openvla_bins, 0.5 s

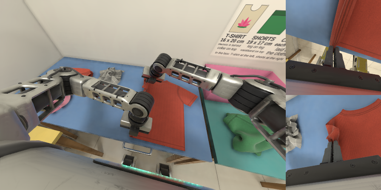R 33 -88 584, -22 19 96, 95 25 17, 3. L -44 169 428, -20 68 71, 96 27 1, 4. Base. Head 12 52. Camera 1277, 0 -62 -79

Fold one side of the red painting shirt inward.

170 144 135 122 129 167 1 149 136 131 127 116 135 14 128 128 128 128 128
